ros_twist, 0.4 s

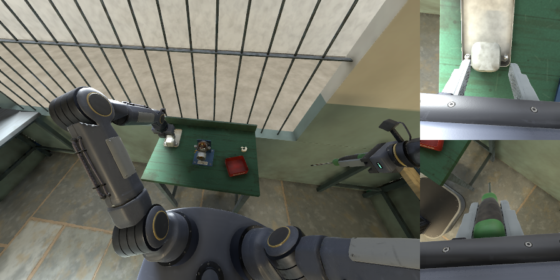R 367 -432 1094, 33 27 -91, 65 -76 0, 29. L 541 342 879, 28 3 -96, 5 -100 -2, 54. Base. Head 9 52. Camera 47 11 1535, 61 10 -79, 15 -99 0

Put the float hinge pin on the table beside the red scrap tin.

right_twist: {linear: {x: 0.000, y: 0.000, z: 0.000}, angular: {x: 0.00, y: 0.00, z: 0.00}}
right_gripper: {position: 0.019}
left_twist: {linear: {x: -0.044, y: -0.126, z: 0.220}, angular: {x: 0.26, y: -0.01, z: -0.89}}
left_gripper: {position: 0.009}
cmd_vel: {linear: {x: 0.000, y: 0.000}, angular: {z: 0.000}}
head: {pan: 0.00, tilt: 0.00}
